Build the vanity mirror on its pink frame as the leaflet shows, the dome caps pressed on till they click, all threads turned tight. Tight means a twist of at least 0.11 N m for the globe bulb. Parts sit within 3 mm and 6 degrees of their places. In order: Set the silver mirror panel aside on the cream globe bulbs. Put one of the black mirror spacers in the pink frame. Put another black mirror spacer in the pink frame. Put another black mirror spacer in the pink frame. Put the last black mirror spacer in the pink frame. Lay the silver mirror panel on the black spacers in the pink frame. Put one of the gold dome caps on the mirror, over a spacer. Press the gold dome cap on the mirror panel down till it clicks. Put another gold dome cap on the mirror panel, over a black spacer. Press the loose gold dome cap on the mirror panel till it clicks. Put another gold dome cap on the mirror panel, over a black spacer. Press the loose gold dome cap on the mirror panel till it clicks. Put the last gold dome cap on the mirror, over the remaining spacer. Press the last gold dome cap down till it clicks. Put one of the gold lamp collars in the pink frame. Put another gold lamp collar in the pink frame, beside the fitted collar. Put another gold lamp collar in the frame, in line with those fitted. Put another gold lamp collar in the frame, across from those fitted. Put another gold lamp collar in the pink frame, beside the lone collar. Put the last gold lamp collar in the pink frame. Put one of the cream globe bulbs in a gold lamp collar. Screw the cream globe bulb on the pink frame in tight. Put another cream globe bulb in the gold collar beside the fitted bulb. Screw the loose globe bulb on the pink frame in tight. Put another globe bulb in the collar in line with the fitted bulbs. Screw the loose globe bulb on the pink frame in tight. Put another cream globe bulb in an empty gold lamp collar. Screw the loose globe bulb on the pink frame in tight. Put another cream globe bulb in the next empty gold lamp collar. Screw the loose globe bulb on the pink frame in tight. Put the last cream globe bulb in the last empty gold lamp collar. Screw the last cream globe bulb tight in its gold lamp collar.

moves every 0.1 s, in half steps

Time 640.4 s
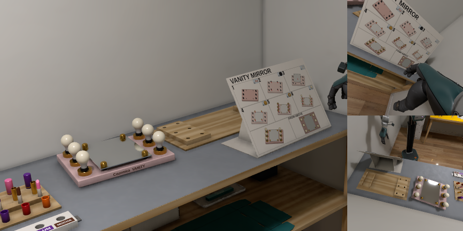C519 R641626620503600494458506591080t515499625i523594626m507594625r490540566l479539559e728574572

R491452456486492494500
R492466469489494494500
R495482483
hold
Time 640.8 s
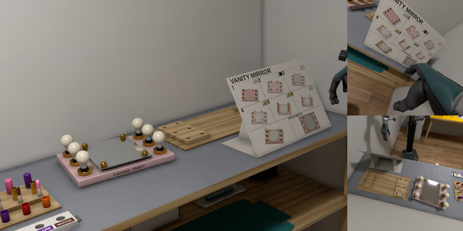C519 R640619613507599487455514588080t515499625i523594626m507594625r490540566l479539559e727573573

hold
hold
hold
R499498499
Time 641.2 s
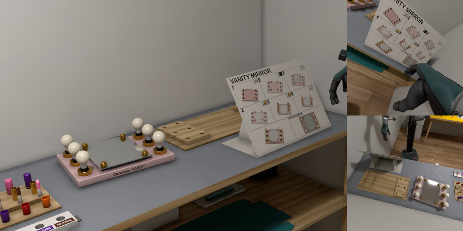C519 R640619613507599487455515588080t515499625i523594626m507594625r490540566l479539559e727573573

hold
hold
hold
hold
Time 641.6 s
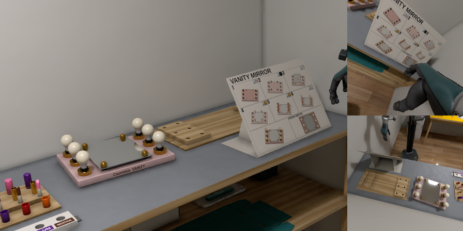C519 R640619613507599487455515588080t515499625i523594626m507594625r490540566l479539559e727573573

done
